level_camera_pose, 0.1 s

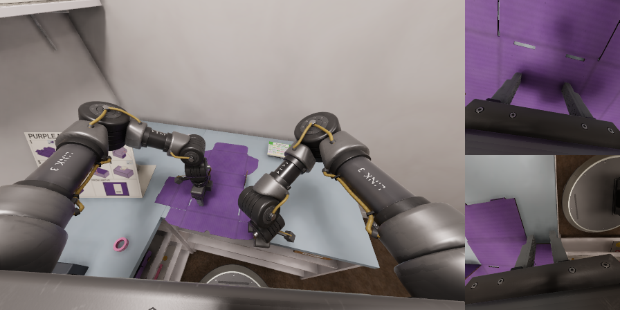R 100 646 184, 3 98 18, -10 18 -98, 26. L -130 647 339, -1 100 0, 19 0 98, 76. Base. Head 3 48. Camera 662, 0 74 67, 100 0 0
R525661296503598518490518402026 L468662335499600500519500598076 B500500500 E500500

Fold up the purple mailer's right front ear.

R523661296503598521485522404026 L468666334500600500519500598076
